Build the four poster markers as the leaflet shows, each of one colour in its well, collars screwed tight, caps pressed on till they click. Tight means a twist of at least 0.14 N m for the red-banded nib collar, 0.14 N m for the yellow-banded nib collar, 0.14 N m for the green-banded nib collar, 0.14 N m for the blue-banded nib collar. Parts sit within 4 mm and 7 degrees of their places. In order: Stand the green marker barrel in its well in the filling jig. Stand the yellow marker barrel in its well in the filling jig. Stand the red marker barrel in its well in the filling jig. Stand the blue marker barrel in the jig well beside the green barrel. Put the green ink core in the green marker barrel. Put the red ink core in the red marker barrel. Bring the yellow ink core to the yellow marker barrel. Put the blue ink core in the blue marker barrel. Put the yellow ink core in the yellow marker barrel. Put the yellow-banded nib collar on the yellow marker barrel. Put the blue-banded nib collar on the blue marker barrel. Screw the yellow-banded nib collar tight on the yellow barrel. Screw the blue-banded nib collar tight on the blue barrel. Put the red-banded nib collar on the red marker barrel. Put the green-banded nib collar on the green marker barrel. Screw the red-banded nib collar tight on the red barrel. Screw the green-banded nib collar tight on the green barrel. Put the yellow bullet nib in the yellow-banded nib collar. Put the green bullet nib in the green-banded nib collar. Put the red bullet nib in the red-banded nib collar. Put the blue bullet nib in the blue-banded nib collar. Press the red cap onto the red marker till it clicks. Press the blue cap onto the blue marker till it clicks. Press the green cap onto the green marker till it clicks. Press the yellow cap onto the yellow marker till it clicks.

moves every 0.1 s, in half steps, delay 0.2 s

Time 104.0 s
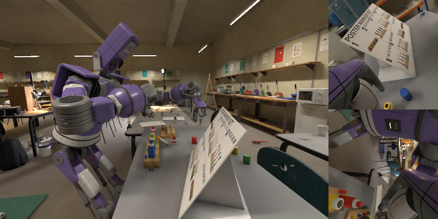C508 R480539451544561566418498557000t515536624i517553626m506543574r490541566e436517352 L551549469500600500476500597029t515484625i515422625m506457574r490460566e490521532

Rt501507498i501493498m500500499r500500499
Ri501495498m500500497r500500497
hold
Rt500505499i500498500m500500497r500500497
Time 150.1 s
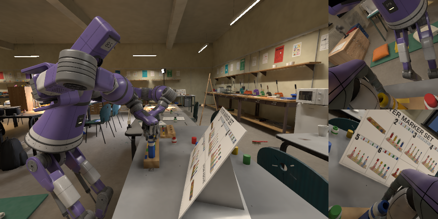C508 R483558413500600500589500454014t515528624i515568625m506545563r490543556e439488355 L482558453500600500591500542015t517475624i516434625m507455563r490457556e467512523

L500500500502530500500
Rt501515496
hold
Rt501514497i501486497
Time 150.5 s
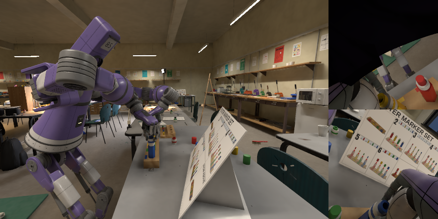C508 R483558413500600500589500454014t515528624i515568625m506545563r490543556e439488355 L482558453500600501600500504015t516475624i516435625m507455563r490457556e470511511

Rt501506499i501494499
Rt501500500i501500500
Rt500499500i500501500
Rt500499500i500502500
Rt500498500i500502500
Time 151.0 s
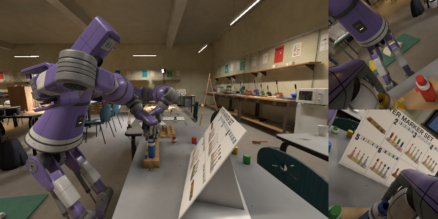C508 R483558413500600500589500454015t515527624i516569625m506545563r490543556e439488355 L482558453500600501600500504015t515475624i516434625m507455563r490457556e470511511

Rt500497500i500504500
Rt500497500i500502500
Rt500495500m500499503r500499503
Rm500498507r500499505
Rt500497500i500501500m500498507r500499505
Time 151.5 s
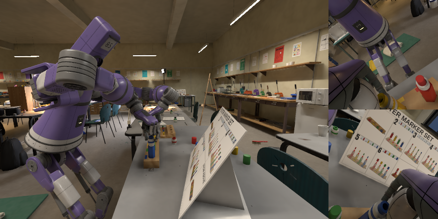C508 R483558413500600500589500454021t515523624i515573625m506545563r490543556e439488355 L482558453500600501600500504015t515475624i516434625m507455563r490457556e470511511

Rm500500506r500499505
Rt500499500m500500505r500499504
Rr500499504
Lt501483496
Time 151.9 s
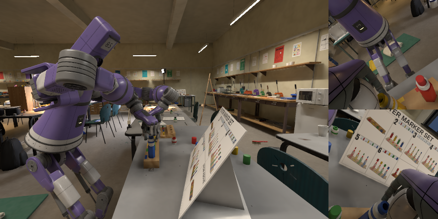C508 R483558413500600500589500454024t515520624i515574625m506543571r490542562e439488355 L482558453500600501600500504015t515475624i516434625m507455563r490457556e470511511

R500492500500498502500
R500480500500494502500
R500466500500482500500
R500454500500470500500
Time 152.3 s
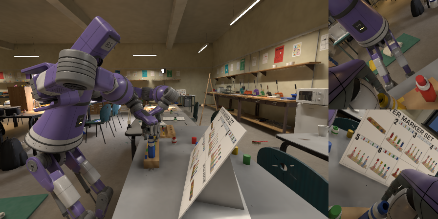C508 R483558413500600500589500455025t515519624i515575625m506543574r490541566e439487355 L482558453500600501600500504015t516475624i516434625m507455563r490457556e470511511

R497444494500460500500
R490440489500454500500
R478438479502448500500e427486441
R462440468502446500500e410496434
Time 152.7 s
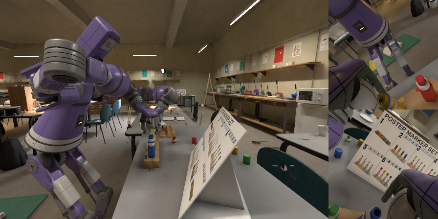C508 R482548412500600500597500474025t515519624i515575625m506543574r490541566e433482350 L482558453500600501600500504015t516475624i516434625m507455563r490457556e470511511

R445442452500444500500e388504427
R431446441500442500500e373520432
R419456430500446502500e360536438
R412462422500450502500e356550453
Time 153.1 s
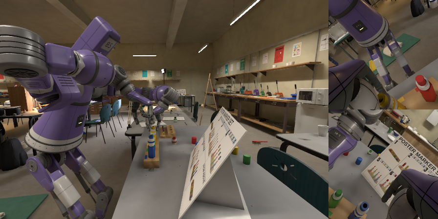C508 R475535406500600500599500514025t515519624i515575625m506543574r490541566e413480336 L482558453500600501600500504015t516475624i516434625m507455563r490457556e470511511

R415472427500456502500
R422480436500464502500
R438488447500474502500
R457492461501482504500
